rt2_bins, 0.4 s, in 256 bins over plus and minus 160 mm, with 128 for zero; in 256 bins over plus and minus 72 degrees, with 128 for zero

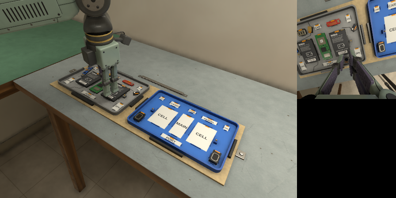R 635 7 56, 10 -2 -99, -56 -83 -4, 14. Camera 219 -205 381, 77 16 -62, 26 -96 7

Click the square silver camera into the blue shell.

0 139 100 134 133 134 61 255
